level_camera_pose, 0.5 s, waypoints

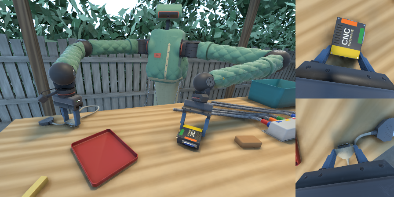R -322 327 513, 0 100 0, -94 0 35, 54. L 202 329 475, -21 89 -40, -89 0 46, 80. Camera 349, 2 37 93, 100 -4 0
R419582378500600500406500535054 L550582369479589460411500546080

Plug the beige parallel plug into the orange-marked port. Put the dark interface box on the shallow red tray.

R420571378500600500400500506044 L545569368469589466426500567070
